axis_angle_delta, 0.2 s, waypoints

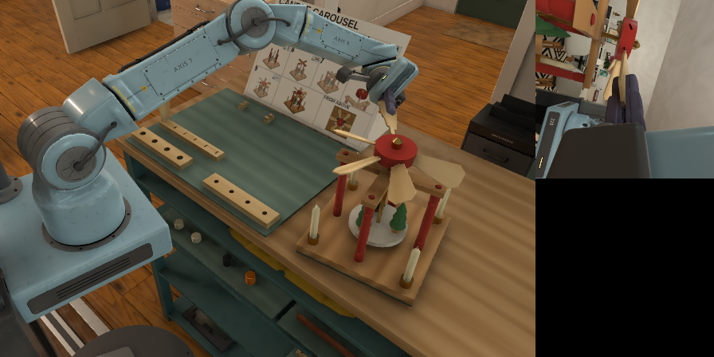R 610 -241 234, -66 -75 -4, 35 -36 87, 2. Base. Camera -30 -710 710, 45 61 -65, 81 -59 1

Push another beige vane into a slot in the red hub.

position: -0.5 -0.4 -0.1; gripper: 0.1
base: 0.0 0.0 0.0
